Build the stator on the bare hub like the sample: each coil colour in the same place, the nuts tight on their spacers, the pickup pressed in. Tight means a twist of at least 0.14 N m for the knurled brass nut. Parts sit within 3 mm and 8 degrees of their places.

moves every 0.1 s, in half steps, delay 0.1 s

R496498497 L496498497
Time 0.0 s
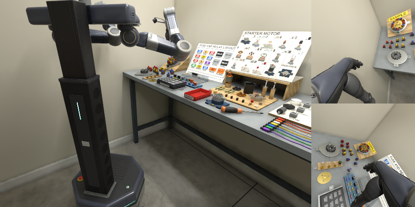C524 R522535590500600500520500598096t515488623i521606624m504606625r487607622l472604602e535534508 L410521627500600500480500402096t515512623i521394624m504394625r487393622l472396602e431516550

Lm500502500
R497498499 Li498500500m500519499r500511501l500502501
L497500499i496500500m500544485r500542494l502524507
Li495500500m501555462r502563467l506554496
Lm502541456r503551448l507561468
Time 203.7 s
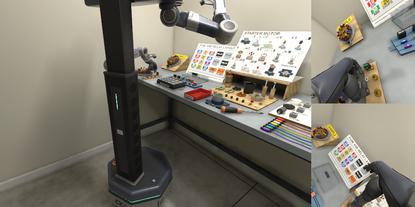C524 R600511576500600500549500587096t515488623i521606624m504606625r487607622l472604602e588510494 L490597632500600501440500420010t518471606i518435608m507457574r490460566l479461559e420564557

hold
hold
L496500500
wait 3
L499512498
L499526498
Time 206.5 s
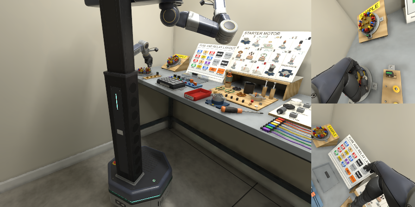C524 R600511576500600500549500587096t515488623i521606624m504606625r487607622l472604602e588510494 L483587643500600500474500403001t518466606i519444608m506456566r490459559l479460553e427565565

L461500557500440500500
L465502551501446502500
L476510532501464502500
L487518515500484500500
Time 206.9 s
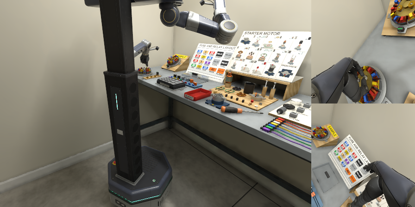C524 R600511576500600500549500587096t515488623i521606624m504606625r487607622l472604602e588510494 L474587657500600499524500403001t518466606i519444608m506455564r490459558l478459552e435564573

L494512505502494499500
hold
hold
hold
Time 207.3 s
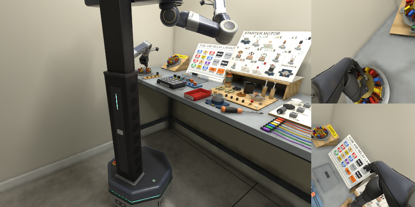C524 R600511576500600500549500587096t515488623i521606624m504606625r487607622l472604602e588510494 L473589659500600500532500405001t518466606i519444608m506455564r490459558l478459552e436564574

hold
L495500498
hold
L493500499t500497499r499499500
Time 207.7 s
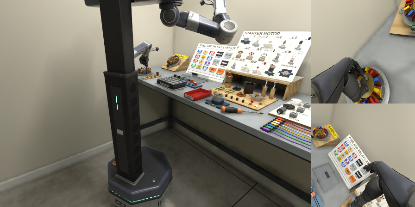C524 R600511576500600500549500587096t515488623i521606624m504606625r487607622l472604602e588510494 L473589659500600500532500405001t518466606i519444608m506455564r490459558l478459552e436564574

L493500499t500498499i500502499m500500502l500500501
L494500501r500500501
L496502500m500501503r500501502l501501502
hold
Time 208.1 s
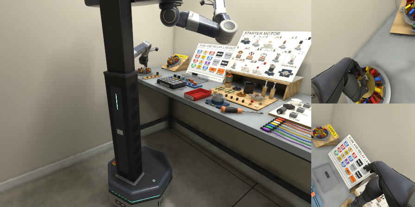C524 R600511576500600500549500587096t515488623i521606624m504606625r487607622l472604602e588510494 L472589659500600500532500405001t518466606i519444608m506456565r490458558l478459553e435564574

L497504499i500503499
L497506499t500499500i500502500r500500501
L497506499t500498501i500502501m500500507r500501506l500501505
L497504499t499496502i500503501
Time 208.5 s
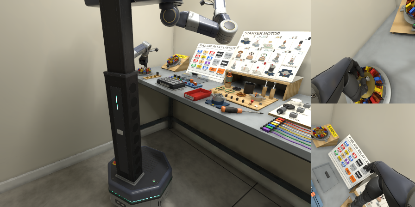C524 R600511576500600500549500587096t515488623i521606624m504606625r487607622l472604602e588510494 L472591659500600500532500405000t518464605i519446607m506457567r490459560l479460554e435564573

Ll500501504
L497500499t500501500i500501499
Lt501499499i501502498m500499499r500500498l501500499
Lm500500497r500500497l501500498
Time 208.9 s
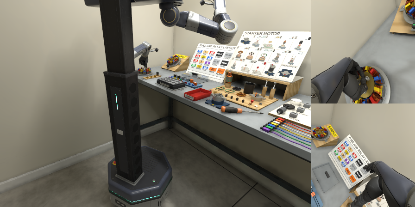C524 R600511576500600500549500587096t515488623i521606624m504606625r487607622l472604602e588510494 L472591659500600500532500405000t517461607i519447609m506457574r490460566l478461559e435564573

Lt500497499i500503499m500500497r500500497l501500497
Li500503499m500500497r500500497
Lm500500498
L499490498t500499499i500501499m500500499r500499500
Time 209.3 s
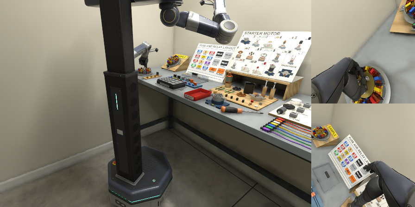C524 R600511576500600500549500587096t515488623i521606624m504606625r487607622l472604602e588510494 L472591659500600500532500405000t517462606i519448608m506457570r490460562l479461556e435564573

L502478495t500501500i500499500m500500502r500500502l500500501
L515474472500506500500t500505501i499493500
L532482444500512500500t500513501i499485500m500500502r500500502l500500502
L546492426500516500500t500510500i499487500m500500502r500500502l500500502
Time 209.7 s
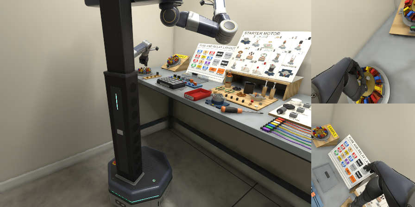C524 R600511576500600500549500587096t515488623i521606624m504606625r487607622l472604602e588510494 L473587657500600500530500405000t517463606i519446608m506457571r490460563l479461557e435564573

L549500420500516500500i499492500m500500502r500500502
L548510422500514500500m500500502l500500501
L546522430499512498500l500500501
L540534437499508498500
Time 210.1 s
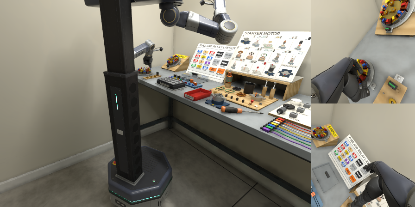C524 R600511576500600500549500587096t515488623i521606624m504606625r487607622l472604602e588510494 L484587640500600501519501402013t517473606i518433608m506457573r490460565l479461559e431565568

L534540443
L526536454498502501500
L517526467
L509514482
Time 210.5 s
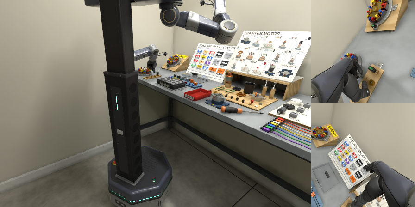C524 R600511576500600500549500587096t515488623i521606624m504606625r487607622l472604602e588510494 L492595627500600500515500401013t517473606i517433608m506457574r490460566l478461559e428565566

hold
hold
L498512501501500497500
L500524500
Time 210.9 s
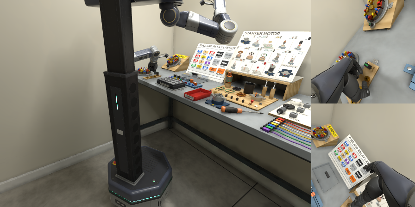C524 R600511576500600500549500587096t515488623i521606624m504606625r487607622l472604602e588510494 L494597625499600500515500401013t517473606i517433608m506457574r490460566l478461559e428565566

L498528501
L498524501500502500500
L497514499
hold
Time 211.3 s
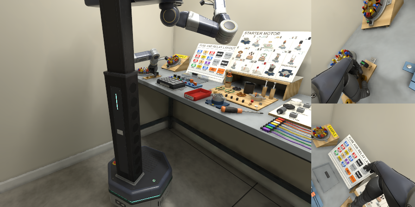C524 R600511576500600500549500587096t515488623i521606624m504606625r487607622l472604602e588510494 L494603625500600500514500401013t517473606i517433608m506457574r490460566l478461559e427565565

hold
Lt500496500i500504500
Li500505500
Lt500496500i500505500
Li501505500
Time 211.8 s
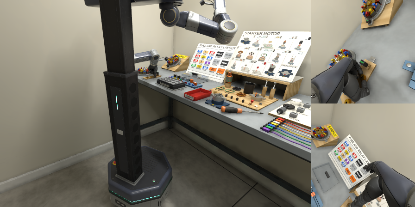C524 R600511576500600500549500587096t515488623i521606624m504606625r487607622l472604602e588510494 L494604625500600500514500401009t517470606i518436608m506457574r490460566l478461559e427565565

Lt500498500i501505500
Li500503500
Lt500500499i500501498
Lt500498499i500503498m500500497r500500497l501500497
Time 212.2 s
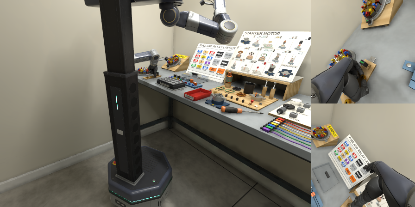C524 R600511576500600500549500587096t515488623i521606624m504606625r487607622l472604602e588510494 L494603625500600500514500401005t517469606i518440609m506457574r490460566l478461559e427565565

L497498499
L497482499t501497499i501504499m500500497r500500497
L496462502t501497499m500500497r500500497l501500497
L493434508500498500500i501505498m500500497
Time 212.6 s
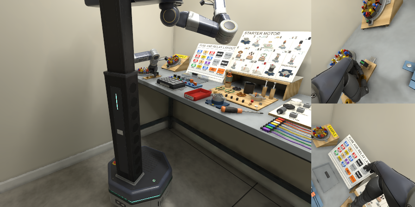C524 R600511576500600500549500587096t515488623i521606624m504606625r487607622l472604602e588510494 L494603625500600500514500401004t517468606i518440608m506457571r490460563l479461557e427565565

L487418518500496500500m500500497r500500497
L467440546500492500500m500500497r500499498l500499498
L449470577500490500500
L440490590500488500500m500499498r499499499
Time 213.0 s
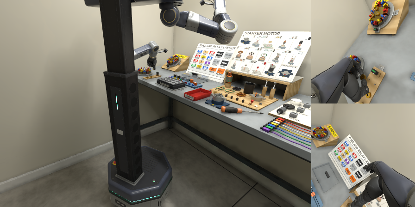C524 R600511576500600500549500587096t515488623i521606624m504606625r487607622l472604602e588510494 L491588631500600500517500401004t518468606i518441608m507456567r491460560l479461554e431565568

L440498590500486500500
L441500588500486500500m500499499r500499499l500499499
L445500583502488499500
L461510557502492499500
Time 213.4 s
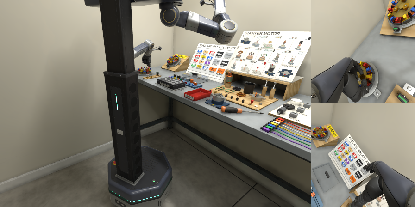C524 R600511576500600500549500587096t515488623i521606624m504606625r487607622l472604602e588510494 L478587651500600499527499404005t518467606i518440608m506455565r490459559l479460553e434564572

L479518529500496500500r499499499
L491512509
L496504500502498499500
hold
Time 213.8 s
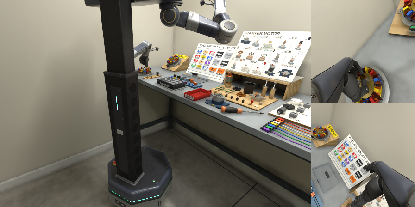C524 R600511576500600500549500587096t515488623i521606624m504606625r487607622l472604602e588510494 L473589660500600499530499405005t518467606i518440608m506455565r490458558l479459552e436564575

hold
hold
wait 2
L498500496
L498502496
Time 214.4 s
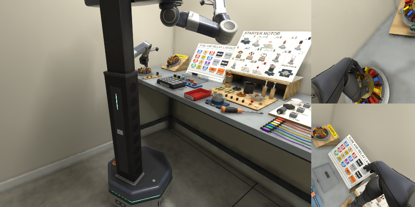C524 R600511576500600500549500587096t515488623i521606624m504606625r487607622l472604602e588510494 L473589659501600500531500405005t518467606i518440608m506455565r490458557l479459552e435564574

L497506499
L497508499
L497508499
L498506501
